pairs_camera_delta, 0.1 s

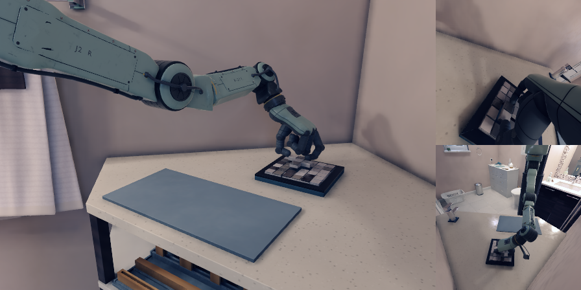R 231 42 934, 0 96 29, 82 17 -55, 26, tips 22 25 129, 22 87 131, 8 54 75, -13 52 67. Base. Camera 362, -1 -95 -31

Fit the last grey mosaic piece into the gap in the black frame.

position x=+0 y=+1 z=+0 rotation rx=+0.1 ry=+0.1 rz=-0.2 grip=-15 thumb thumb_x=+0 thumb_y=+12 thumb_z=-3 index index_x=+1 index_y=-11 index_z=-4 middle middle_x=+0 middle_y=+0 middle_z=+0 ring ring_x=+0 ring_y=+0 ring_z=+0 | base forward=+0 left=+0 turn_left=+0.0
